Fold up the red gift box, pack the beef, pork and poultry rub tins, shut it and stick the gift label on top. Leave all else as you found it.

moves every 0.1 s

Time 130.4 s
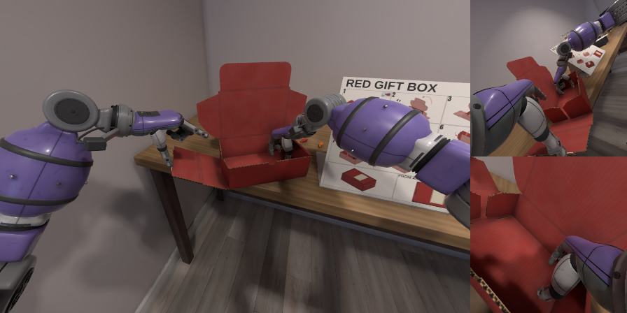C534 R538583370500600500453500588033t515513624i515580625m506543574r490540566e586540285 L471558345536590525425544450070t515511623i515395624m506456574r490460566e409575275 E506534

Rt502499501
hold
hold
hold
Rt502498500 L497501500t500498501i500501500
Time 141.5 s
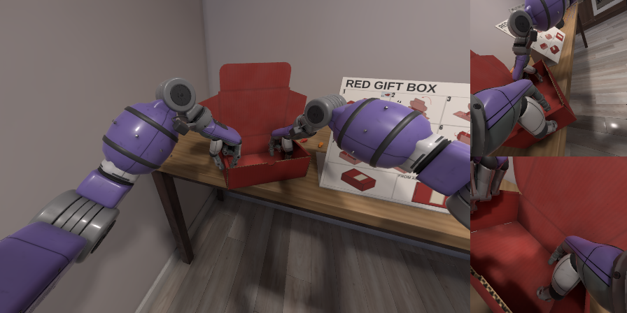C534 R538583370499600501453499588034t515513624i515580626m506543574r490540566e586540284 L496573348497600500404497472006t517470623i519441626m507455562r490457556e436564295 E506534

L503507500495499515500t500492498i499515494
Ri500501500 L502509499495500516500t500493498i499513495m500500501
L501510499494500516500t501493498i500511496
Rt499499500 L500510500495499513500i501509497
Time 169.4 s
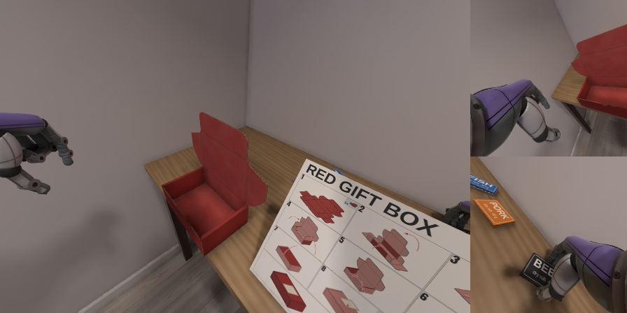C534 R656612322499600500542500591052t516514624i521580625m504580625r488580622e626536234 L425547308499599514508514401029t515484625i515422626m506457574r490460566e378514220 E506534

Rt501534491i500479496m500488497r500495499
Rt500528494i500482497m500490498
R500500499t499521496i500486498m500492498r500497500
Rt499515498i500489499m500494499
Rt498512498i500492499m500495499r500498500
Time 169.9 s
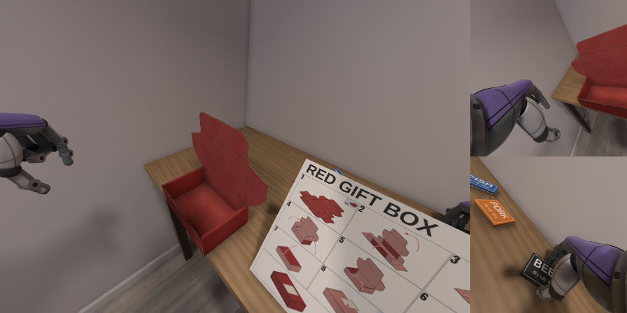C534 R656612321499600500542500591052t516513624i521580625m504580625r487580622e626536233 L425547308499599514508514401029t515484625i515422626m506457574r490460566e378514220 E506534

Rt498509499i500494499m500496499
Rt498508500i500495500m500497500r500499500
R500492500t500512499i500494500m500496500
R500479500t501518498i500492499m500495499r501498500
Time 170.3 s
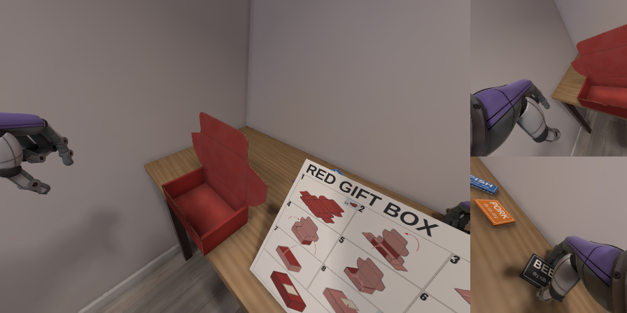C534 R656611321499600500542500591053t515511625i521579625m504580625r487580622e626536233 L425547308499599514508514401029t515484625i515422626m506457574r490460566e378514220 E506534

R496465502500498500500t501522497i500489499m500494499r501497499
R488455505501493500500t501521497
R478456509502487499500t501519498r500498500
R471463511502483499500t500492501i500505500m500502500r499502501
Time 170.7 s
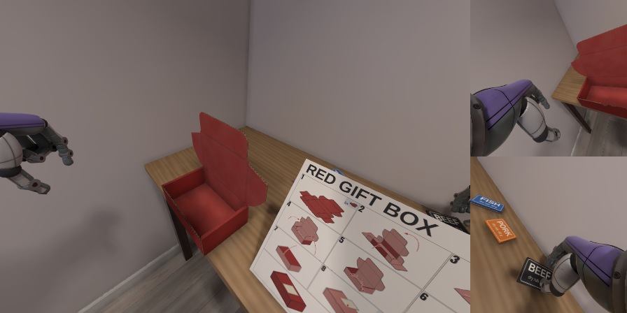C534 R652595323500600502533498594027t516530622i521569625m504574625r488577621e627534228 L425547308499599514508514401029t515484625i515422626m506457574r490460566e378514220 E506534

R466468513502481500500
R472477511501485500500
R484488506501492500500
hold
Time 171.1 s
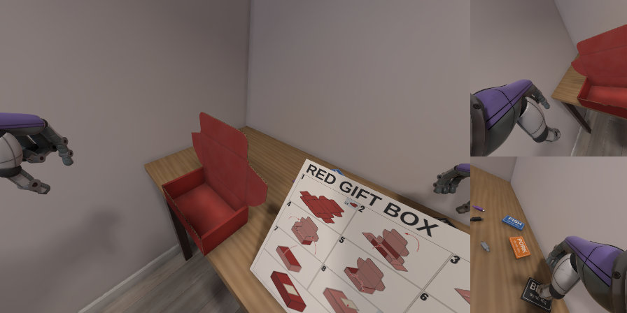C534 R641585328501600504513496599048t515516624i521578625m504578625r487579622e627532229 L425547308499599514508514401029t515484625i515422626m506457574r490460566e378514220 E506534

hold
R505508500499499500500i500501500m500501500
R510516501t500494500i500506500m500507500r500506500
R513520501499499500500t500488500i500512500m500512500r500512500
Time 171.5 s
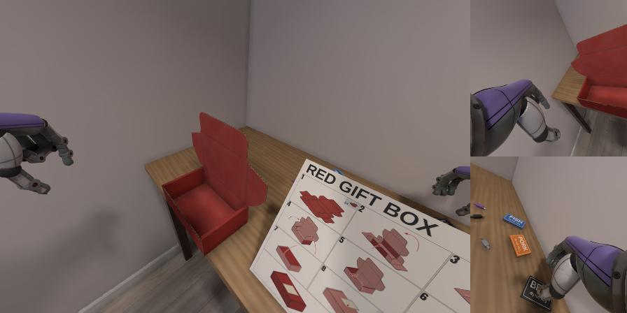C534 R643588328500600503512497599051t515514625i521580625m504580625r487580622e626533230 L425547308499599514508514401029t515484625i515422626m506457574r490460566e378514220 E506534

R513520501499498500500t500484500i500516500m500516500r500516499
R513520501499498500500t500486500i500514500m500513500r500514499
R512520501499498500500m500508500
R513520501499498500500
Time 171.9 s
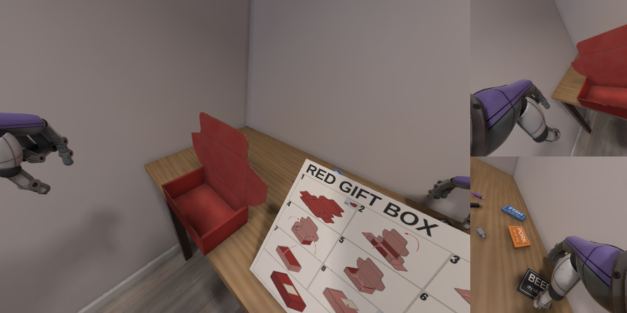C534 R648597328500600501509499600085t515497625i521597625m504597625r487598621e626535234 L425547308499599514508514401029t515484625i515422626m506457574r490460566e378514220 E506534

R512518501499499500500
R507511500
R502504500
hold
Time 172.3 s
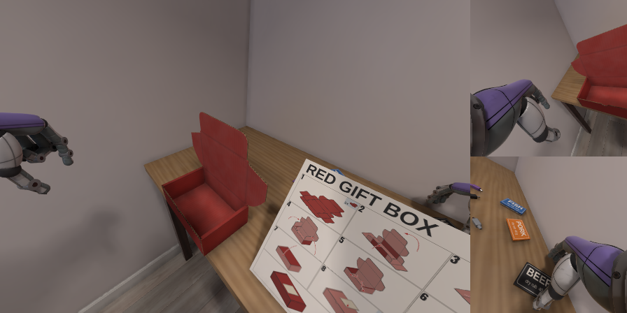C534 R651602328500600500508500600087t515496625i521598625m504598625r487599621e625536237 L425547308499599514508514401029t515484625i515422626m506457574r490460566e378514220 E506534

hold
R501515499t500502500i500496500m500497500r500496500
R502528497t500508500i500491500m500491500r500491500
R501528498t500511500i500487500m500488500r500487500
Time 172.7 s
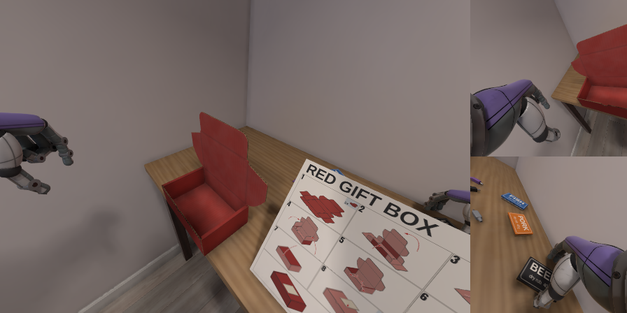C534 R652609327500600500508500600076t515501625i521591625m504592625r487592621e624538238 L425547308499599514508514401029t515484625i515422626m506457574r490460566e378514220 E506534

R500519500t500510500i500487500m500488500r500487500
R499510500t500510500i500487500m500488500r500487500
Rt500510500i500495500m500490500r500495500
Rt500509500i500495500m500495500r500495500
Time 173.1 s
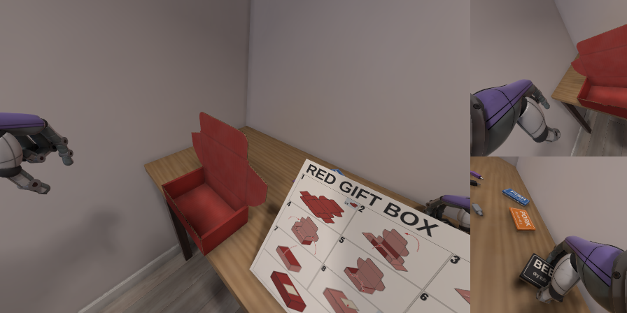C534 R651613328500600500508500600054t515510625i521580625m504579625r487580621e624540239 L425547308499599514508514401029t515484625i515422626m506457574r490460566e378514220 E506534

Rt500505500i500496500m500499500r500495500
Rt501521497i500486498m500494498
Rt503537491i499479495m501490497
Rt503542488i499477494m501489497r501494499
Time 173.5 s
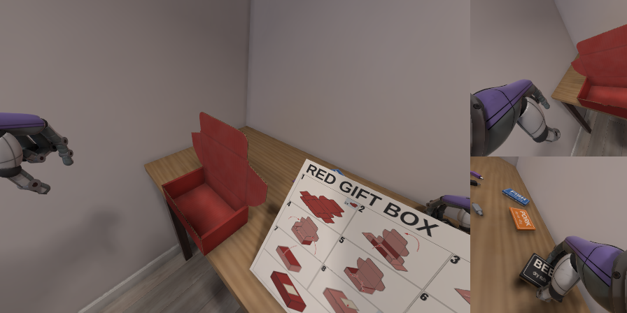C534 R651613327500600500508500600051t516512625i521578625m504578625r487578622e624540239 L425547308499599514508514401029t515484625i515422626m506457574r490460566e378514220 E506534

Rt503543487i499474494m501486497
R500498500t502541488
R500486500t501537490i500476495m500487498
R499473501t500532493i500479496m500489498r500496499
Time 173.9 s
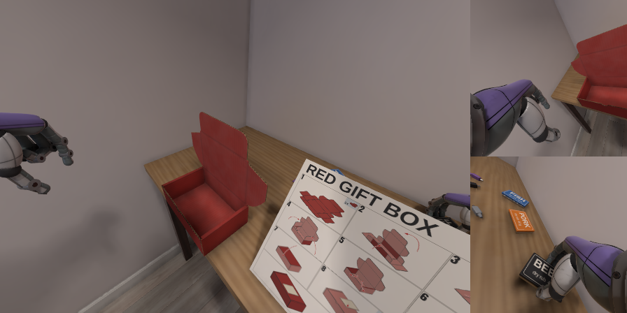C534 R652609327500600501508499600051t516512625i521578625m504578625r487577621e624539238 L425547308499599514508514401029t515484625i515422626m506457574r490460566e378514220 E506534

R491462506501496500500t499526495i500483497m500491498r500497500e502485494
R481458511502491500500t498521497i500487498m500493499r500498500
R471460517504486501500t498517498i500489499m500495499
R464469519505483501500t498515498i500490499
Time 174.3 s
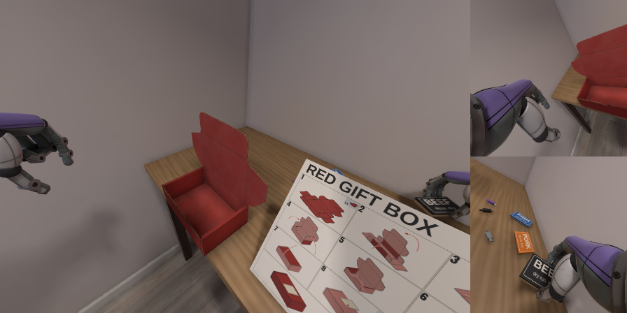C534 R643593333499600505493495600052t515511625i521577626m504578626r487578622e625534237 L425547308499599514508514401029t515484625i515422626m506457574r490460566e378514220 E506534

R459473521505482501500t499517498
R457474520505482501500t501525496i500486497m501493498
R456475519505482501500t502531494i499483497m501491498r501496499
R456476518505482502500t502533493i499482496m500490498e496494516
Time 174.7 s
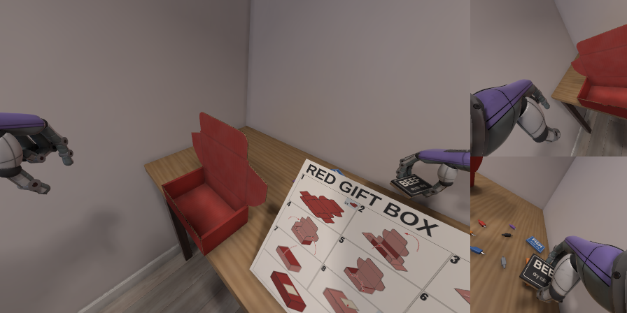C534 R624582341496599512467488594051t514511624i521577625m504577625r488578621e624533241 L425547308499599514508514401029t515484625i515422626m506457574r490460566e378514220 E506534

R456477517504483502500e494493516
R454476516504484502500t502531494m500491498e494494517
R453477515503485503500e492495518
R454477514503485503500t501529495i500484497r500497500e492495518
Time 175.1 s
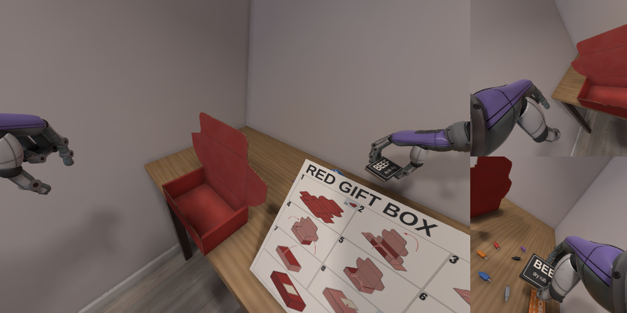C534 R604573348490598515447482583051t515511624i521577625m504577625r488578621e621531248 L425547308499599514508514401029t515484625i515422626m506457574r490460566e378514220 E506534

R454477514503486502500t501527495i500485497m500492498
R454478512502487502500t501526495
R453474511503487503500t501525496i500486497m500493498
R454478509502488502500
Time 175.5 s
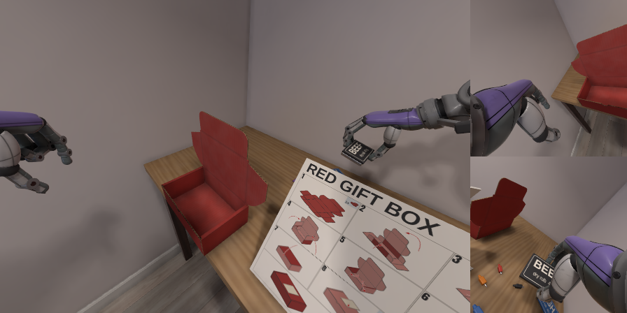C534 R585562353484597517432477570052t515511624i521577625m504577625r488578622e617528256 L425546307499599514508514401029t515484625i515422626m506457574r490460566e378514220 E506534

R452478509502488502500t501526496e486491521
R451477509502489502500t501528495i499485497m501492498e485488520
R452478507501490502500
R452479505501491502500
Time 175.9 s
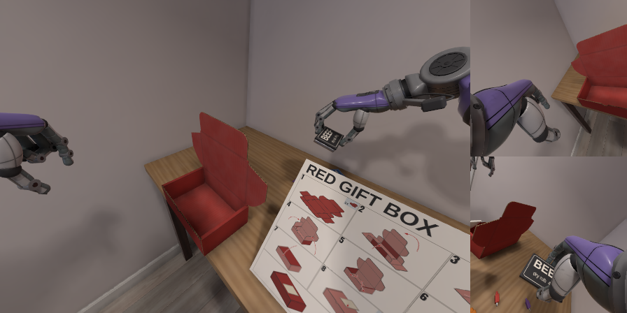C534 R564553356479597515423474558052t515511624i521577625m504577625r488578622e610524265 L425547308499599514508514401029t515484625i515422626m506457574r490460566e378514220 E506534

R452478504501492501500t502529495i500484497
R451478503501492501500
R450479502500493501500e479485517
R450479501500494501500
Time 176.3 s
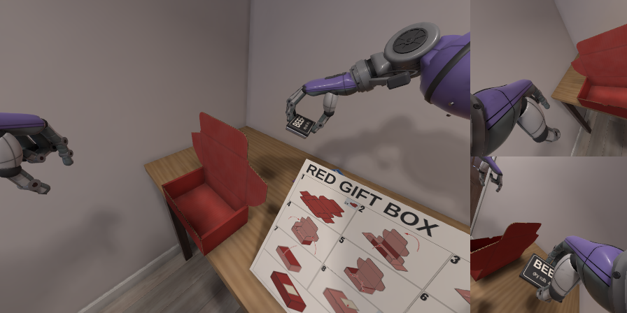C534 R543544357476596514417473549051t515511624i521577625m504577625r488578622e602520273 L425547307499599514508514401029t515484625i515422626m506457574r490460566e378514220 E506534

R449479500500495500500
R450481499500496500500
R449482497500497499500
R448483495500498499500e474482512
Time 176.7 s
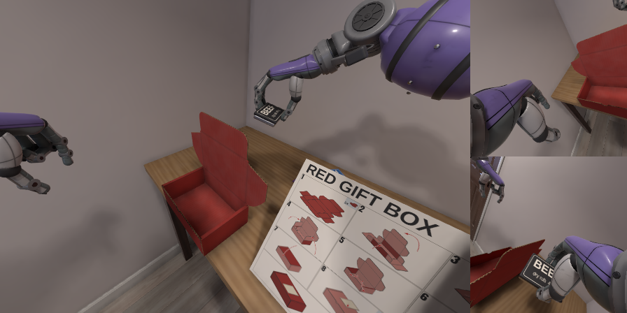C534 R521536357477596512414474544051t515511624i521577625m504577625r488578622e592514280 L425547307499599514508514401029t515484625i515422626m506457574r490460566e378514220 E506534

R447485494499499499500e472480510
R448488492499500498500
R448492490499502497500
R448496488498505496500
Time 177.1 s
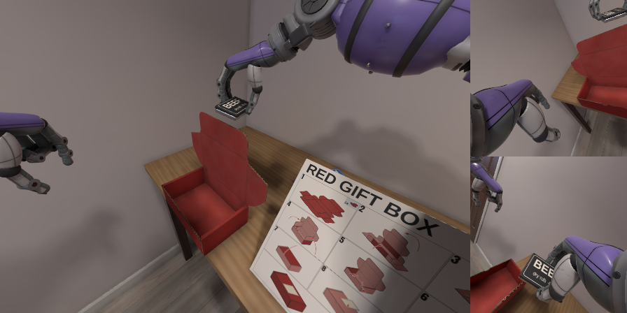C534 R499531353480598510414478546051t515511624i521577625m504577625r488578622e579506284 L425546307499599514508514401029t515484625i515422626m506457574r490460566e378514220 E506534

R448504486497508495500e468477502
R451513485497510495500e467476500
R459525484497511494500
R468537485496512494500
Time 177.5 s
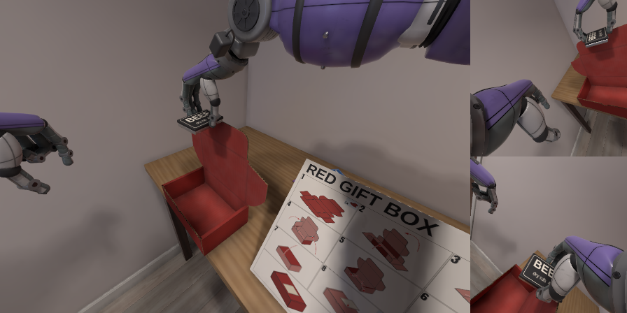C534 R480539346490599507420488559051t515511624i521577625m504577625r488578622e565498285 L425547307499599514508514401029t515484625i515422626m506457574r490460566e378514220 E506534

R480545488496512495500
R487550491496511496500e484504505
R493552494497510497500e488511508
R497554496497508497500e492518510
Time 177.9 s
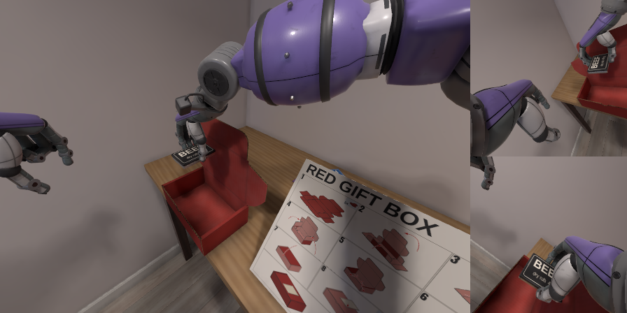C534 R475561343497600503430496572051t515511624i521577625m504577625r488578622e558499287 L425547308499599514508514401029t515484625i515422626m506457574r490460566e378514220 E506534

R500553497498506498500e493521511
R501554498498505499500e493521510
R502554499499503499500e496528511
R502554500499502499500e501538512
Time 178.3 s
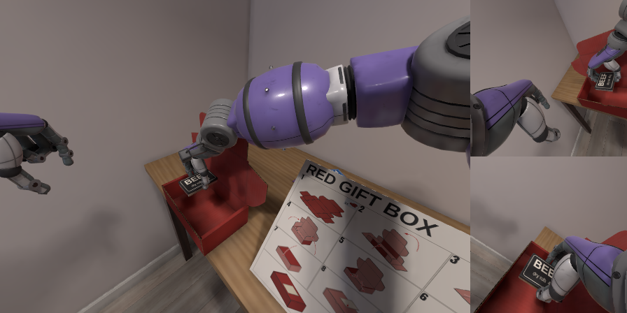C534 R476584342499600500435499576051t515511624i521577625m504577625r488578622e555508291 L425547308499599514508514401029t515484625i515422626m506457574r490460566e378514220 E506534

R502555500e501541511
R501553500e500542508
R500546500e501541506
R500538500
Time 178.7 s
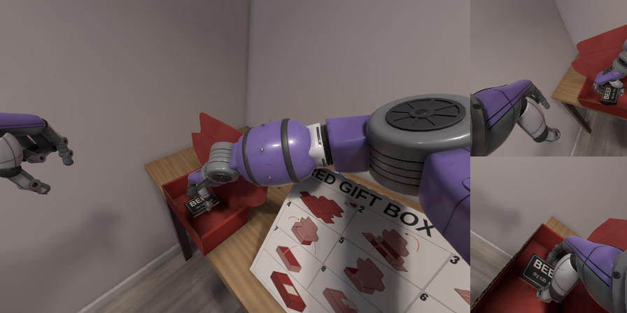C534 R476605342500600500435500576051t515511624i521577625m504577625r488578622e556526295 L425547307499599514508514401029t515484625i515422626m506457574r490460566e378514220 E506534

R500529500
R500518500
R500510500
hold
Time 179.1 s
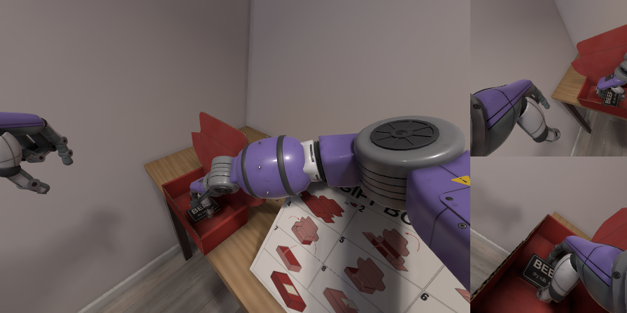C534 R476612342500600500435500576051t515511624i521577625m504577625r488578622e555533296 L425546307499599514508514401029t515484625i515422626m506457574r490460566e378514220 E506534

hold
hold
R500500500500500499500t501515499i500492499m500496499r500498500
R500500500501500499500t501500500i500499500m500499500r500499500
R500499499501500499500t500499500i500501500m500501500r500501500
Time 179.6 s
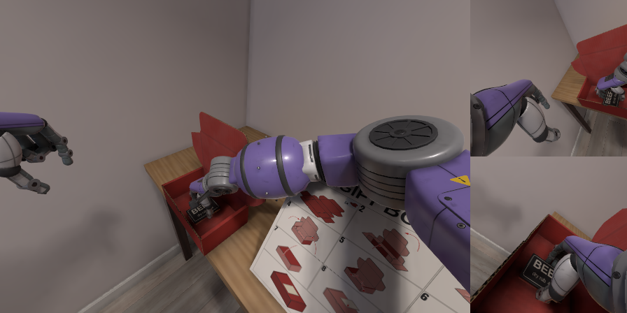C534 R476612342501600501435500576054t516509625i522577625m504577625r488577622e555533296 L425546307499599514508514401029t515484625i515422626m506457574r490460566e378514220 E506534

R500499499501500499500t500499500i500502500m500502500r500502500
R500499500501500498500t499499500i500502500m500503500r500503500
R499497500501500498500t499498500i500503500m500503500r500504500
R500485500t500494500i500509500m500509500r500510500
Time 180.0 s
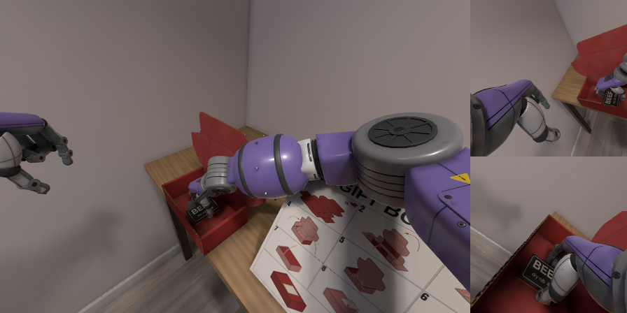C534 R476611342503600502435500576059t515507625i522581625m504581625r488581622e554532296 L425546307499599514508514401029t515484625i515422626m506457574r490460566e378514220 E506534

R500471500t500490500i500514500m500514500r500514500e505480498
R501457501499500501500t500489500i499515500m500515500r500515500e507472497
R500450500498501502500t500493500e508471496
R501445498497502501500e507468494
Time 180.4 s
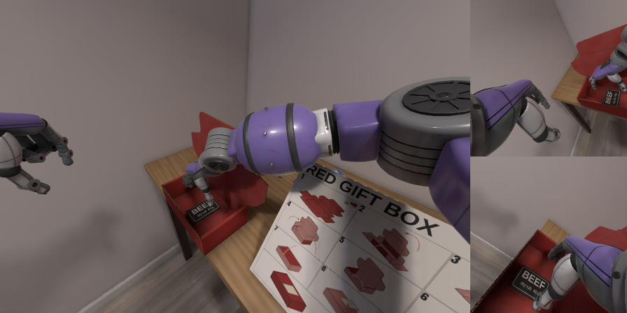C534 R476592342501600501436500577087t515495625i521597626m504597625r487598622e557522294 L425547308499599514508514401029t515484625i515422626m506457574r490460566e378514220 E506534

R503445496495502499500e504468493
R504448493493504496500t500501500i500501500
R506447490491507494500
R507447489491510493500
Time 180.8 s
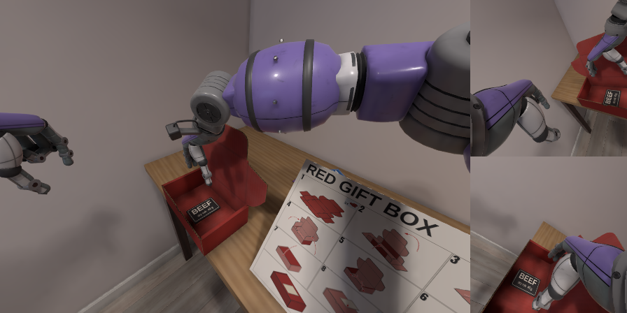C534 R478569338507599490443512581087t515496625i521598625m504597625r487598622e557509291 L425547308499599514508514401029t515484625i515422626m506457574r490460566e378514220 E506534

R508449489490512494500
R509450489490514494500e488472489
R510451490490515495500e487472488
R510454491491517496500
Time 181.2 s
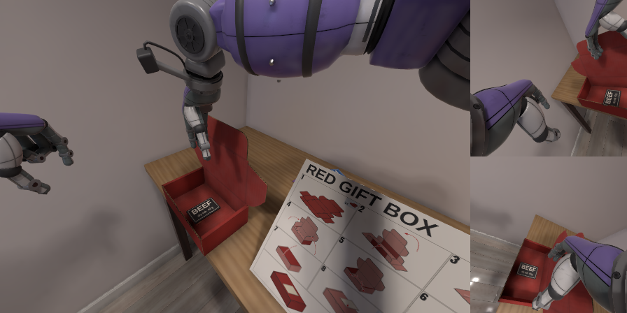C534 R483548333510596474462528588087t515496625i521598625m504597625r487598622e553498287 L425547308499599514508514401029t515484625i515422626m506457574r490460566e378514220 E506534

R510458493493518497500
R510463495495518498500
R511467496496519498500e494491494
R511472497497519499500
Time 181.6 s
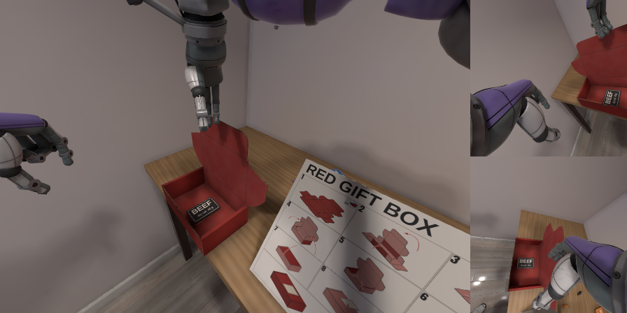C534 R487532330504594465488535593087t515496625i521598625m504597625r487598622e550491283 L425546307499599514508514401029t515484625i515422626m506457574r490460566e378514220 E506534

R511475499498519499500
R511479501500519499500
R512482501502520499500
R512486503503519499500
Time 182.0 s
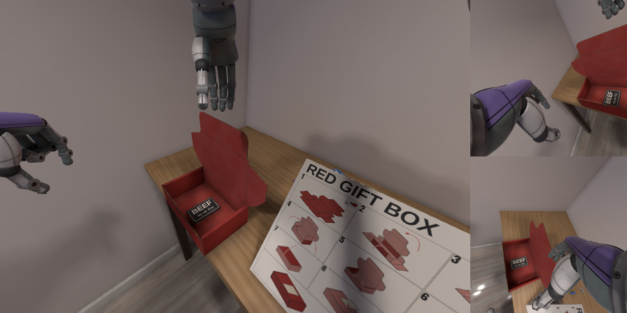C534 R491524331495594466515534593087t515496625i521598625m504597625r487598622e550487280 L425546307499599514508514401029t515484625i515422626m506457574r490460566e378514220 E506534

R512489504503518499500e502497498
R512491505504519499500
R513494505505519498500
R513497506506518497500
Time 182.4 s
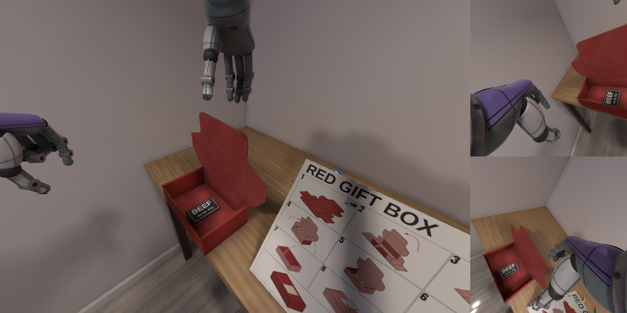C534 R496521333489596475541528587087t515496625i521598625m504597625r487598622e550485279 L425547308499599514508514401029t515484625i515422626m506457574r490460566e378514220 E506534

R513500507507517496500
R514503508507517495500
R515505508507517495500
R516507510507517494500
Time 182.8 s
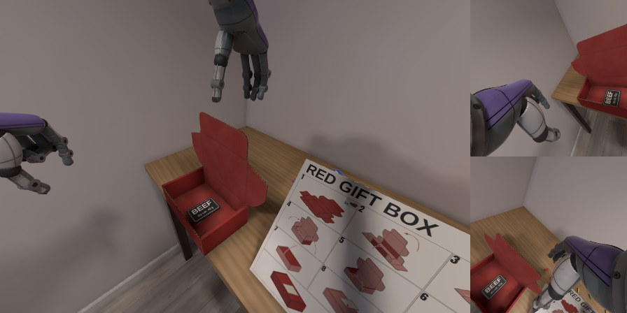C534 R502522337490599488563516576087t515496625i521598625m504597625r487598622e550484278 L425547308499599514508514401029t515484625i515422626m506457574r490460566e378514220 E506534

R517510511507517493500
R518513512507517492500
R520516512507516492500e495501501
R523519513507515491500
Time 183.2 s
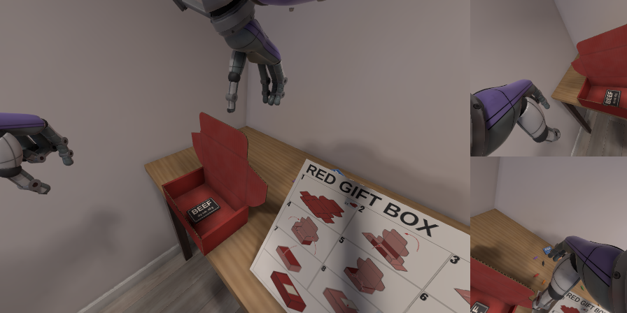C534 R511528343500600499580501559087t515496625i521598625m504597625r487598622e548484278 L425547308499599514508514401029t515484625i515422626m506457574r490460566e378514220 E506534

R526521514507515490500
R530527516507515489500
R533530517506513489500
R537533517505511489500
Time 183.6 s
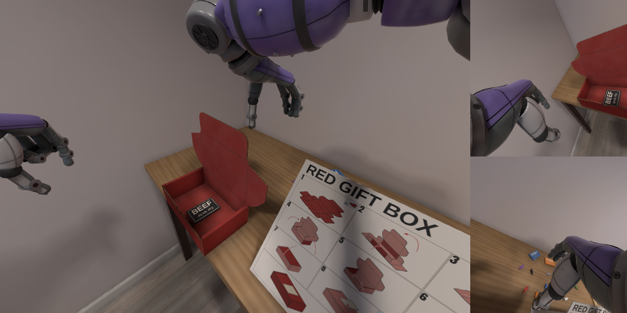C534 R525540350516598507589483541087t515496625i521598625m504597625r487598622e547489282 L425547308499599514508514401029t515484625i515422626m506457574r490460566e378514220 E506534

R539534516505510490500e509522514
R539534514504507491500e513522513
R540534513503505492500
R541532512502503494500
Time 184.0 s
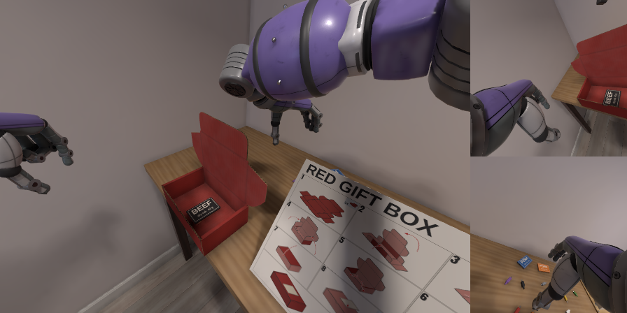C534 R542554356529595510590469531087t515496625i521598625m504597625r487598622e552498287 L425547308499599514508514401029t515484625i515422626m506457574r490460566e378514220 E506534

R542533511502501495500e526522508
R542531509e533524506
R543531507501498498500e535523503
R544530506501496499500
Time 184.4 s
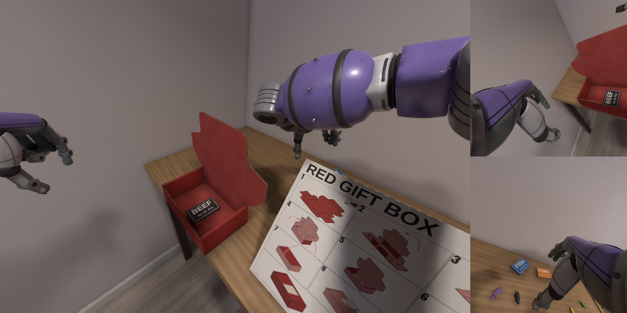C534 R561567360533594512588465532087t515496625i521598625m504597625r487598622e565507289 L425546307499599514508514401029t515484625i515422626m506457574r490460566e378514220 E506534

R545529505500495500500
R546528504499494502500e539517492
R547529503499493503500e546523487
R547527501499492504500e545522484
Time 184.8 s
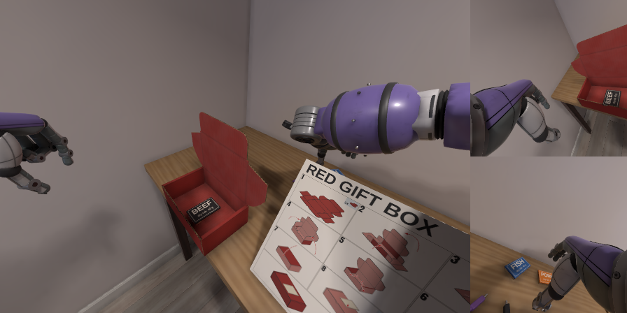C534 R580580361529595513586469540087t515496625i521598625m504597625r487598622e582515286 L425547308499599514508514401029t515484625i515422626m506457574r490460566e378514220 E506534

R548526500498491505500
R550526499497489506500
R549525498496488507500e539518473
R550524496495487508500
